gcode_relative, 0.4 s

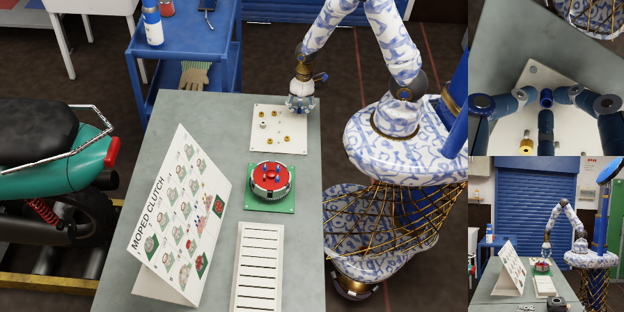R 321 -209 33, -1 0 -100, 27 96 0, 21, tips 0 -19 146, 15 9 145, -16 9 146. Base. Camera 735 972 1212, -9 -64 -76, -99 15 -1

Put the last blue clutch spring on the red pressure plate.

G91 G1 X0.2 Y0.2 Z-0.5 A0.0 B0.0 C0.0 S16.5
M100 (thumb) 0.0 4.5 -0.1
M100 (index) -2.5 -1.9 -0.1
M100 (middle) 4.5 -2.1 -0.2
